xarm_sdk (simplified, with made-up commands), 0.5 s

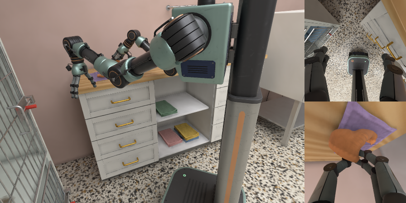R 698 -286 976, 69 10 -71, 6 98 20, 0, tips 0 -8 146, 12 10 146, -12 4 146. L 639 92 919, 0 0 -100, 0 -100 0, 126, tips 0 75 145, 12 -74 147, -12 -74 147. Camera -54 730 1249, 39 -81 -44, -91 -40 -7
right.set_servo_cartesian([698.2, -285.8, 975.8, 164.2, 42.1, 165.7])
right.set_gripper_position(0)
right.move_thumb(0.0, -7.5, 145.6)
right.move_index(11.5, 9.9, 145.9)
right.move_middle(-11.5, 3.7, 146.1)
left.set_servo_cartesian([639.0, 91.6, 918.7, -179.9, 0.2, 0.0])
left.set_gripper_position(850)
left.move_thumb(0.0, 75.2, 145.4)
left.move_index(11.5, -74.1, 146.5)
left.move_middle(-11.5, -74.1, 146.5)

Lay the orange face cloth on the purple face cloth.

right.set_servo_cartesian([645.4, -286.6, 930.2, 165.8, 41.7, 158.6])
right.move_thumb(0.0, 22.0, 125.3)
right.move_index(11.5, -13.1, 134.0)
right.move_middle(-11.5, -18.0, 132.8)
left.set_servo_cartesian([639.4, 91.5, 918.7, -180.0, 0.1, 0.0])
